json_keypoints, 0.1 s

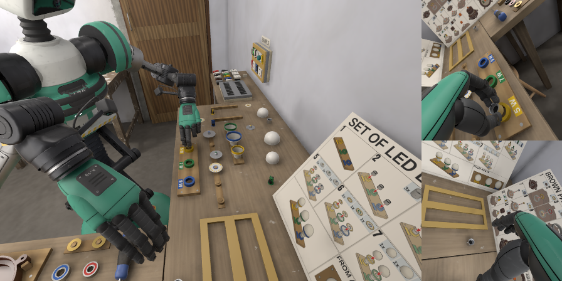R 572 -240 981, 0 0 -100, 100 0 0, 96, tips 15 -12 123, 21 106 124, 4 106 125, -13 107 122, -28 104 102. L 413 150 853, 2 -4 -100, -53 85 -4, 14, tips 15 -33 124, 24 -62 125, 7 -63 125, -10 -43 56, -22 -42 51. Base. Camera 797 -351 1297, -40 71 -58, 89 46 -6
{"right": {"points": [572.5, -239.8, 1100.7, 514.4, -239.8, 980.7, 630.4, -239.8, 980.7], "thumb": [15.0, -12.0, 123.1], "index": [21.1, 105.6, 124.2], "middle": [4.0, 106.3, 125.3], "ring": [-12.5, 106.7, 121.6], "little": [-28.1, 104.4, 102.2]}, "left": {"points": [410.6, 154.0, 972.7, 403.6, 164.3, 852.1, 421.8, 135.3, 853.5], "thumb": [15.3, -33.0, 123.8], "index": [23.8, -61.7, 124.7], "middle": [6.6, -62.8, 125.2], "ring": [-9.9, -43.4, 55.8], "little": [-22.0, -42.0, 51.0]}, "base": [0.0, 0.0, 0.000]}

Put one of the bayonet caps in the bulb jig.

{"left": {"points": [410.8, 154.0, 966.4, 407.4, 158.4, 846.1, 418.3, 141.1, 846.9], "thumb": [16.2, -44.9, 120.1], "index": [22.8, -56.2, 123.1], "middle": [6.2, -55.3, 122.4], "ring": [-10.0, -43.6, 55.6], "little": [-21.7, -42.0, 51.2]}}
